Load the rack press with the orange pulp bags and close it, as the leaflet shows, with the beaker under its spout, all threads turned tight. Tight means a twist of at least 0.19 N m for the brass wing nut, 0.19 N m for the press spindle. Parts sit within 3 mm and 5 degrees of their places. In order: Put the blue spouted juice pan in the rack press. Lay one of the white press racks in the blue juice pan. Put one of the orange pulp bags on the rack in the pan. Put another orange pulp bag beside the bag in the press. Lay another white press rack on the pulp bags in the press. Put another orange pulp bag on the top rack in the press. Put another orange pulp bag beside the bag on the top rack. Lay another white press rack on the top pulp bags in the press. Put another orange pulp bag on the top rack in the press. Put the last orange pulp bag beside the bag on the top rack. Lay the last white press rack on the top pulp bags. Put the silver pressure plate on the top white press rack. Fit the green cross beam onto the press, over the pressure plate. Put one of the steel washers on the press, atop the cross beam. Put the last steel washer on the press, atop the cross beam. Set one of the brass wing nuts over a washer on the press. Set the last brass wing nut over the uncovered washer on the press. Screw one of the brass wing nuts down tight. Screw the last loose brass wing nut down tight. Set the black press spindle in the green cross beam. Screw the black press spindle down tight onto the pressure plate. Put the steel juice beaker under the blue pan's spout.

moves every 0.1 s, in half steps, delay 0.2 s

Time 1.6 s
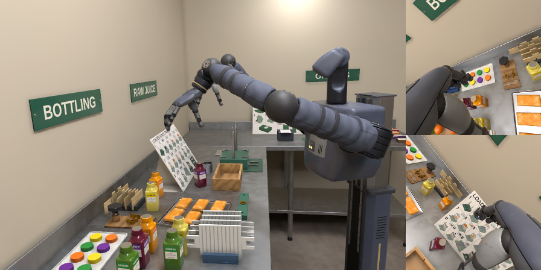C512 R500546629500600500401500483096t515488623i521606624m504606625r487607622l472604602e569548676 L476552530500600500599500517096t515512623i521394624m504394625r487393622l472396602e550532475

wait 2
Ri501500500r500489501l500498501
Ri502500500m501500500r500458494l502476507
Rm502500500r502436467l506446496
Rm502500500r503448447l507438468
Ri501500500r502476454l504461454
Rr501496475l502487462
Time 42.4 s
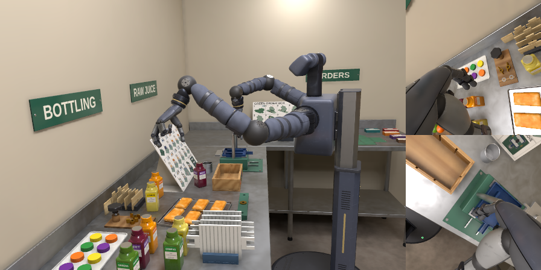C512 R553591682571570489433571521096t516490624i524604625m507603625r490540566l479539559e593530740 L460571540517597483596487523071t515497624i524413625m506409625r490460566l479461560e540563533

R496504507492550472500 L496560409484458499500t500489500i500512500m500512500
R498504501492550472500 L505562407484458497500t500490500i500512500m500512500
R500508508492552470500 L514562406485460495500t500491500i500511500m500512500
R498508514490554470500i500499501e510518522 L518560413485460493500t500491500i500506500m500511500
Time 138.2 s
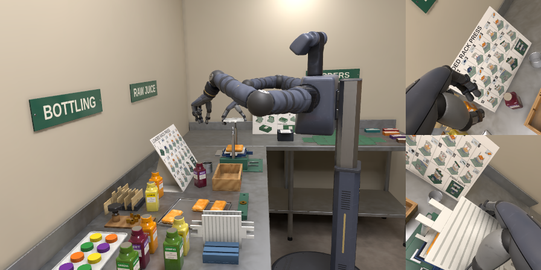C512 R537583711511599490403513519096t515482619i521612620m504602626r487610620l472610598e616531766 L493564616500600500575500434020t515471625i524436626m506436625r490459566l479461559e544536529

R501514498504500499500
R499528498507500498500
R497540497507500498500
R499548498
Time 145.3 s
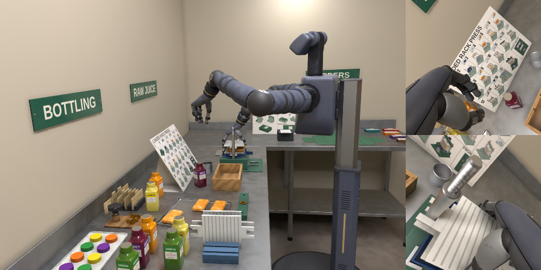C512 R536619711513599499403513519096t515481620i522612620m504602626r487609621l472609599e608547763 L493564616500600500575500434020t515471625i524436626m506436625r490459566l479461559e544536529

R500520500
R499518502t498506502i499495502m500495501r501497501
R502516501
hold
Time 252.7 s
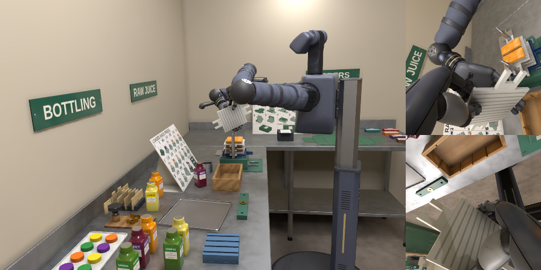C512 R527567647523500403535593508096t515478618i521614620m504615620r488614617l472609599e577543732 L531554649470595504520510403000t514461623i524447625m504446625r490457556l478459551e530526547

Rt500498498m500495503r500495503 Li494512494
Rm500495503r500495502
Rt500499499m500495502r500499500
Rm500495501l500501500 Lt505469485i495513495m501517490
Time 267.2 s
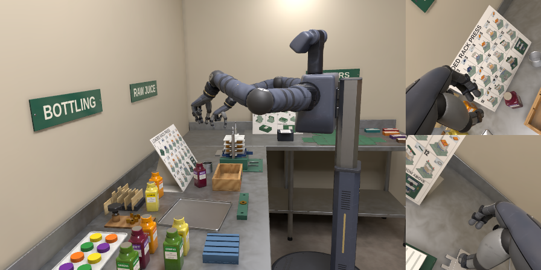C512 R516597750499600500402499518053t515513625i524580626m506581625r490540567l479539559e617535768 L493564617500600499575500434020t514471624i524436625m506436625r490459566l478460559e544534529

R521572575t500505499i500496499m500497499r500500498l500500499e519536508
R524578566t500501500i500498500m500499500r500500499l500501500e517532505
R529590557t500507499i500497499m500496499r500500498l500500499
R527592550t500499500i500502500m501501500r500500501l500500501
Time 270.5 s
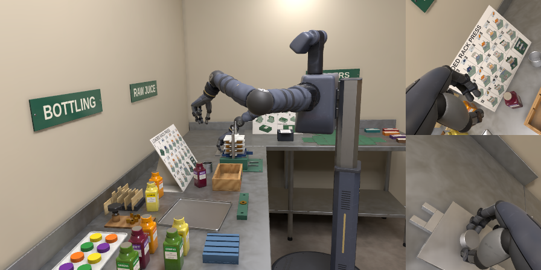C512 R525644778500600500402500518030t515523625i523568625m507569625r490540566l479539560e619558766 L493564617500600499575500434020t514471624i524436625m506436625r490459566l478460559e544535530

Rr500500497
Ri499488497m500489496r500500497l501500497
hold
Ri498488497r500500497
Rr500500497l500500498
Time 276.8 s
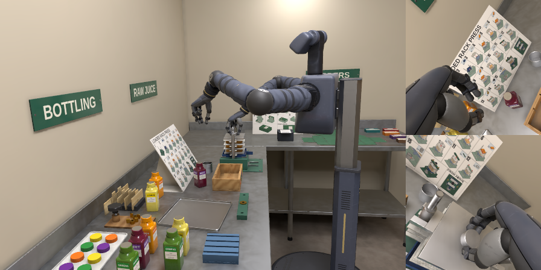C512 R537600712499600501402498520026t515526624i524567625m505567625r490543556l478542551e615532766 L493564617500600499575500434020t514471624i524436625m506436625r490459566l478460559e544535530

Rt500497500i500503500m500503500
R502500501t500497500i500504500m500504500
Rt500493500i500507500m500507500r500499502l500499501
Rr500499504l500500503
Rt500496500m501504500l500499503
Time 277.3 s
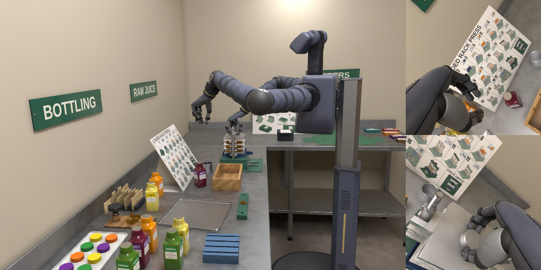C512 R537600712498600501402498520034t515522625i524571625m505571625r490543556l478542551e615532766 L493564617500600499575500434020t514471624i524436625m506436625r490459566l478460559e544535530

Rr500499506l501498506
Rr500499505
R500490500r500499505l500500503
R500472500r500500502l500500502
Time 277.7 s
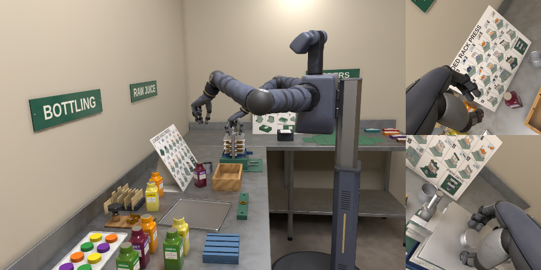C512 R537600712498600501402498520044t515517625i524576625m506577626r490541562l478540556e615532766 L493564617500600499575500434020t514471624i524436625m506436625r490459566l478460559e544535530

R500458500r500500502
R500456500e508468500
R500466500e506472500
R501482498e501488498
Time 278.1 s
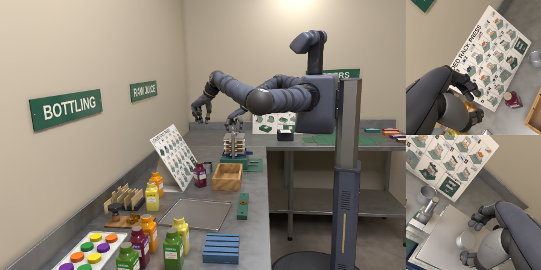C512 R537594713498600501402498520044t515517625i524576625m506577626r490541566l478539559e616528766 L493564617500600499575500434020t514471624i524436625m506436625r490459566l478460559e544535530

hold
hold
hold
hold
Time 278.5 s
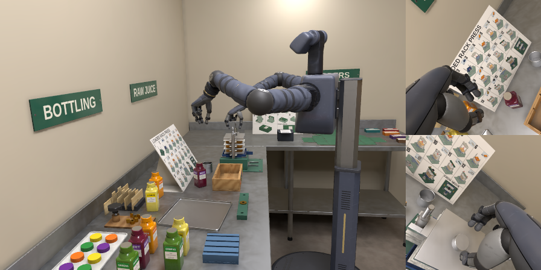C512 R537590712498600501402498520044t515517625i524576625m506577626r490541566l478539559e616526766 L493564616500600499575500434020t514471624i524436625m506436625r490459566l478460559e544535530

hold
Rt500497500i500505501m500502500r500499501
Rt500488501i499514502m500509501r500497512l501498505
Rt500478500i498520501m499519501r498508537l501500526
Rt501477499i497524498m498523501r497540553l497524546
Rt501482498m498521499r496565542l492559540
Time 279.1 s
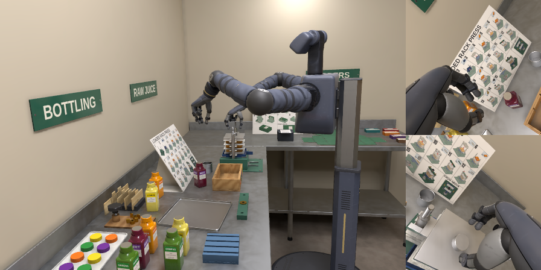C512 R537591712499600501402498520066t514506626i523589627m506585627r490538580l480537567e616527766 L493564617500600499575500434020t514471624i524436625m506436625r490459566l478460559e544535530

Rr498552521l492563518
Rt500496499i500503499r501528502l496540499
Rr501513498l500516493
R498498501500502500500t500503501i500493501m500496500r501502498l501492503
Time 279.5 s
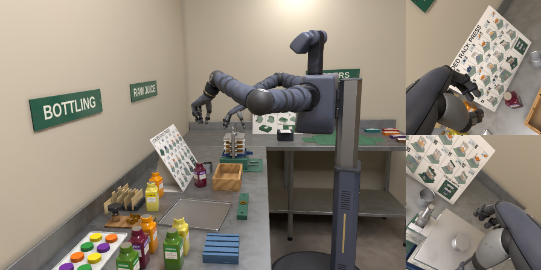C512 R537591712499600501402498520096t515489623i521605624m504605626r486597624l472595607e616527766 L493564617500600499575500434020t514471624i524436625m506436625r490459566l478460559e544535530

R487484500498522499500t500511501i500484501m500488499r500492499
R473468498498544499500t500511501m500489500r500490499l500488504
R468460496500554500500t500512500i500489500m500489500r500489500l499495501
R466460496501556498500t500511500m500488500r500489500l499499499
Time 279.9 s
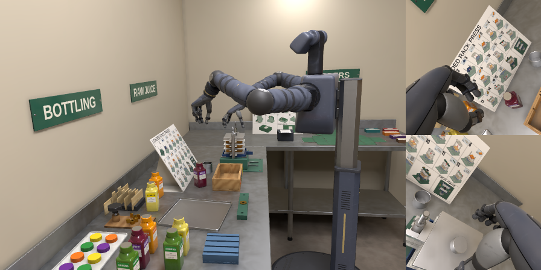C512 R535587713499600500406499535081t515497625i521591625m504596625r487595622l473587610e611525763 L493564617500600499575500434020t514471624i524436625m506436625r490459566l478460559e544535530

R468460496501554498500t500511500i500495500m500488500r500490500l499502499e443468453
R468460496500554500500t500505500i500495500m500495500r500495500l499503498e448468453
R469460499500556500500t500504500m500496500r500497500l499503498e450474451
R469460499500556500500i500498500m500499500l499502498
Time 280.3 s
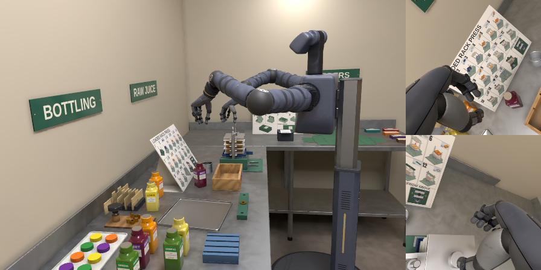C512 R527579712500600501428499570060t515509625i521585625m504584625r488584622l473583611e599519754 L493564616500600499575500434020t514471624i524436625m506436625r490459566l478460559e544535530

R467460498500554500500t500510500i500496500m500496500r500499500
R470464497500550500500t500502500i500498500m500499500
R482478499500532500500i501500500
R494492500t500496500i500501500l500501500
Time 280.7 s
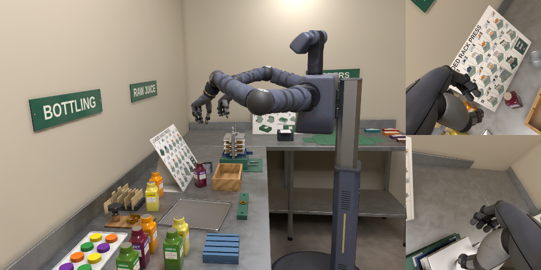C512 R521570711500600500462500592051t515515625i521581625m504581625r488583622l472584609e589516743 L493564616500600499575500434020t514471624i524436625m506436625r490459566l478460559e544535530

Ri500501500
hold
hold
hold
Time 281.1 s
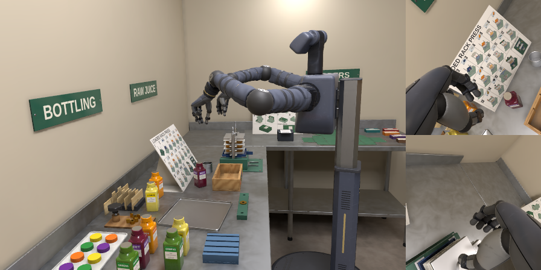C512 R520569712500600500466500594055t515511625i521582625m504582625r488583622l472585609e588515742 L493564617500600499575500434020t514471624i524436625m506436625r490459566l478460559e544535530

hold
R500502500
hold
hold
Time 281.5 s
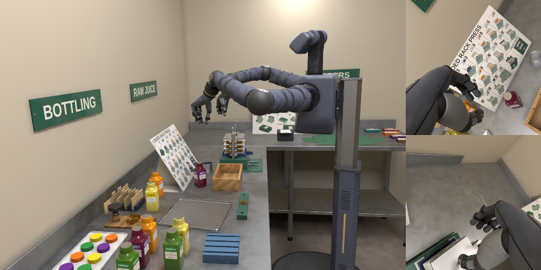C512 R520569711500600500466500594055t515511625i521582625m504582625r488583622l472585609e588516742 L493564616500600499575500434020t514471624i524436625m506436625r490459566l478460559e544535530

hold
hold
B499500503
B497500512
B495500526
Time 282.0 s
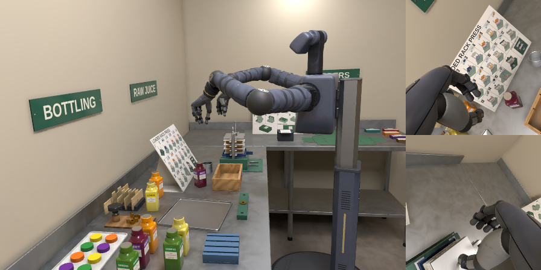C512 R520570711500600500466500594055t515511625i521582625m504582625r488583622l472585609e588516742 L493564616500600499575500434020t514471624i524436625m506436625r490459566l478460559e544535530

R501498496 B492500540
R500498494 L502498492 B489499552
R500498492 B487499561
L504498495502498501500 B486499568
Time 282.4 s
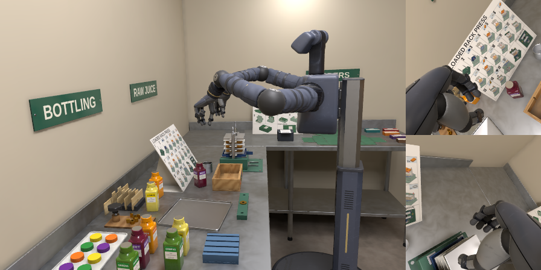C512 R515570700500600500458500591055t515511625i521582625m504582625r488583622l472585609e583516737 L497564603500600499581499441020t514471624i524436625m506436625r490459566l478460559e553535523

L502500499 B485499572
L502500501500500500500 B484499575
B484499576
B484499574
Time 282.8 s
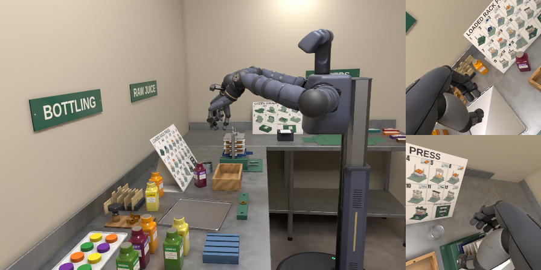C512 R510570666500600500438500578055t515511625i521582625m504582625r488583622l472585609e565516716 L515564567500600500593500462020t514471624i524436625m506436625r490459566l478460559e592535501

B485499568
B487499560
B489499551
L496500505 B492499540
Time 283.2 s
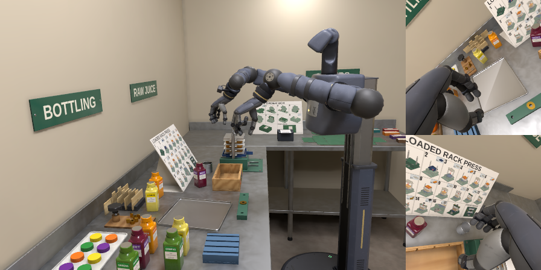C512 R513569636500600500423500564055t515511625i521582625m504582625r488583622l472585609e556516697 L538564540500600500598500482020t514471624i524436625m506436625r490459566l478460559e626535492

B494500527
R497502503 B497500514
R496502505 L494500505 B499500509
R498500506 B500500516
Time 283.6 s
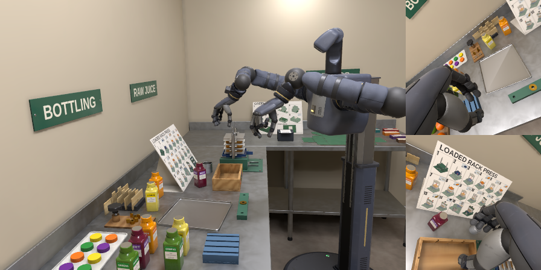C512 R515569624500600500418500557055t515511625i521582625m504582625r488583622l472585609e553516689 L548564531500600500600500490020t514471624i524436625m506436625r490459566l478460559e640535490

R499500502 L499500502 B500500532
L504500495 B500500548
R505498491 L507500492 B500500560
L506500494 B500500567
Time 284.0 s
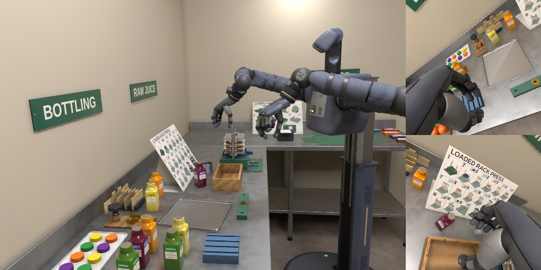C512 R515570616500600500414500552055t515511625i521582625m504582625r488583622l472585609e551516684 L554564525500600499600500497020t514471624i524436625m506436625r490459566l478460559e647535489

B500500570
R499500502 B500500570
B500500566
B500500558
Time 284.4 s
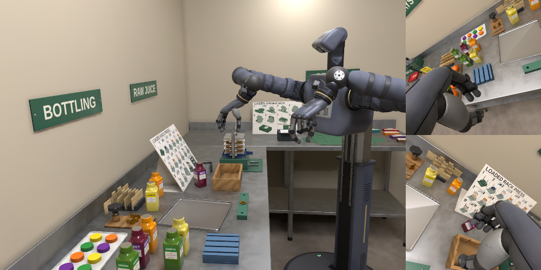C512 R523570582500600500405500531055t515511625i521582625m504582625r488583622l472585609e541516655 L582564503500600500598500520020t514471624i524436625m506436625r490459566l478460559e682535491

B500500546
R499500504 B500500531
R496500505 L497500503 B500500515
R494500506 L492498506
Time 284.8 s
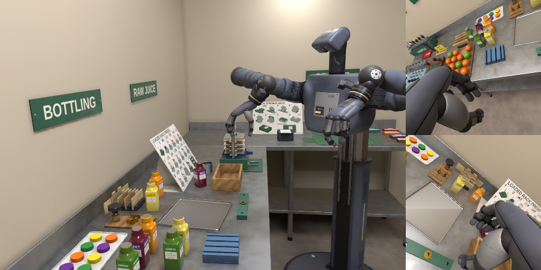C512 R532570563500600500401500517055t515511625i521582625m504582625r488583622l472585609e539516638 L601564493500600500594500534020t514471624i524436625m506436625r490459566l478460559e702535496

hold
hold
L502500499
hold
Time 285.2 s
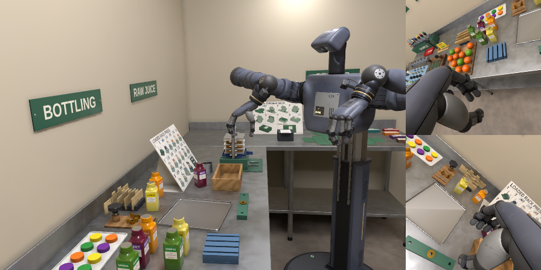C512 R531570563500600500401500516055t515511625i521582625m504582625r488583622l472585609e538516638 L601564494500600500594500534020t514471624i524436625m506436625r490459566l478460559e702535496

hold
hold
R499542502
R499582502
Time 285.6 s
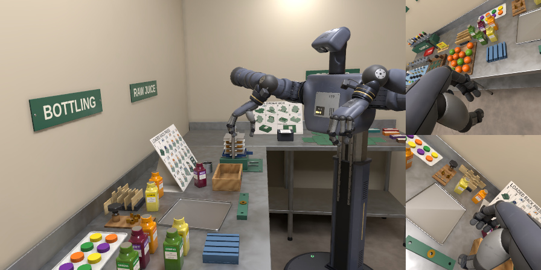C512 R531570563500600500401500516055t515511625i521582625m504582625r488583622l472585609e538516638 L601564494500600500594500534020t514471624i524436625m506436625r490459566l478460559e702535496

R499600502
R498598501e495544490
R499598502
R499596502
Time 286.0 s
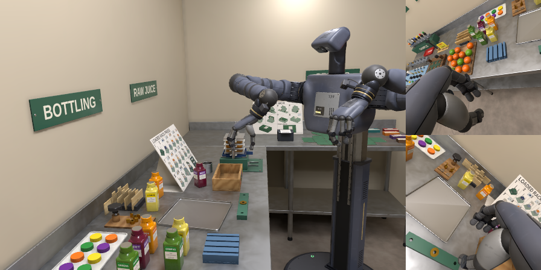C512 R531589564500600500401500516055t515511625i521582625m504582625r488583622l472585609e537525636 L601564494500600500594500534020t514471624i524436625m506436625r490459566l478460559e702535496

R499598502
R499598502e502550486
R499598502
R499596502500502500500
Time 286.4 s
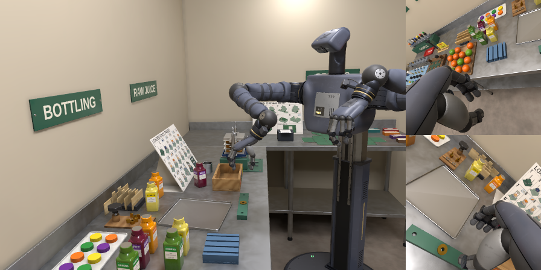C512 R531607564500600500401500516055t515511625i521582625m504582625r488583622l472585609e536534635 L601564494500600500594500534020t514471624i524436625m506436625r490459566l478460559e702535496

R499596502
R499590502e510548486
R499556502
R500518500
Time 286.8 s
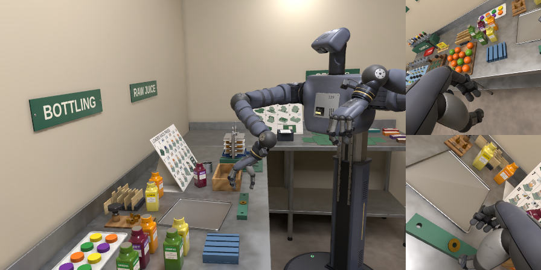C512 R531628564500600501402500517055t515511625i521582625m504582625r488583622l472585609e537546632 L601564494500600500594500534020t514471624i524436625m506436625r490459566l478460559e702535496

hold
R502500501
hold
hold
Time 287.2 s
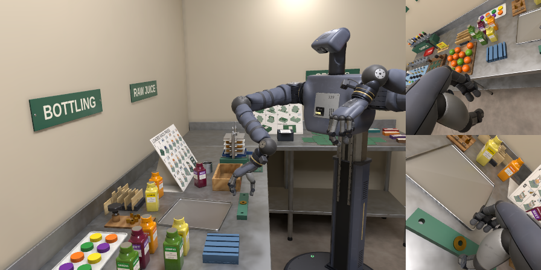C512 R531633564500600500401500517055t515511625i521582625m504582625r488583622l472585609e538550630 L601564494500600500594500534020t514471624i524436625m506436625r490459566l478460559e702535496

R500520500
R501542502
R501552502
R502546501
R500538500
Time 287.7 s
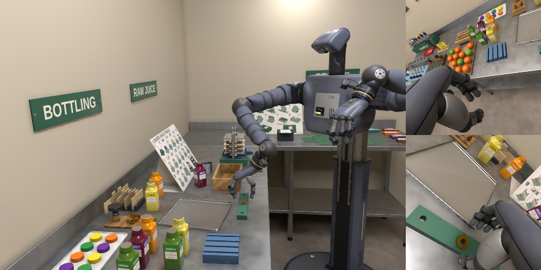C512 R531639564500600500401500517055t515511625i521582625m504582625r488583622l472585609e540555629 L601564494500600500594500534020t514471624i524436625m506436625r490459566l478460559e702535496

R500528500
R499516502
hold
R500500500
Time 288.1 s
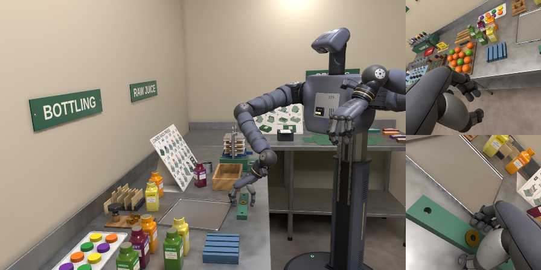C512 R531647564500600500401500517055t515511625i521582625m504582625r488583622l472585609e541559629 L601564494500600500594500534020t514471624i524436625m506436625r490459566l478460559e702535496

Rt500504500i500496500m500496500r500496500l500496500
Rt500505500i500495500m500495500r500495500l500495500
Ri500495500r500495500l500495500
Rt500504500i500495500m500495500r500495500l500495500
Rt500504500i500495500m500495500r500495500l500495500
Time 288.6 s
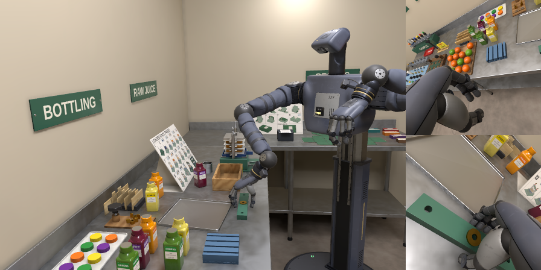C512 R531647564500600500401500517049t515514625i521578625m504578625r488579622l472581609e541559629 L601564494500600500594500534020t514471624i524436625m506436625r490459566l478460559e702535496

Rt500504500i500495500m500495500r500495500l500495500
Rt500505500i500495500m500495500r500495500l500495500
Rt500505500i500495500m499500500r500495500l500495500
Rt500505500i500501500m500501500r500494500l500495500
